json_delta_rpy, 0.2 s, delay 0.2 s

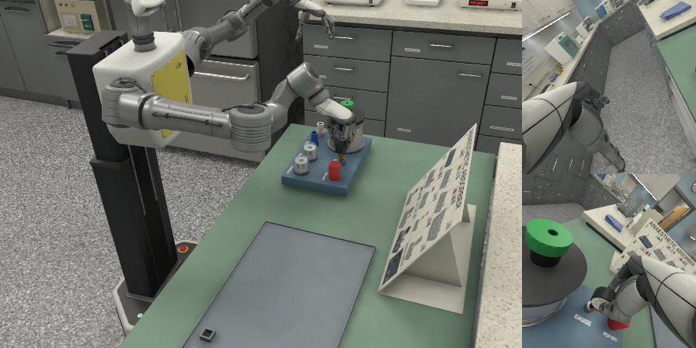R 645 60 122, 5 -6 -100, 99 -14 5, 9, tips 16 32 134, 17 66 135, 7 49 67, -11 47 60. L 444 540 275, -1 -1 -100, -93 -36 1, 104, tips 9 10 133, 25 -112 135, 7 -113 135, -11 -113 131. Base. Camera 888 -1304 954, -29 77 -56, 95 31 -7

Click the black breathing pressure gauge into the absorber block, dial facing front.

{"right": {"position": {"x": 0.1, "y": -0.7, "z": -1.3}, "grip": 0.00}}
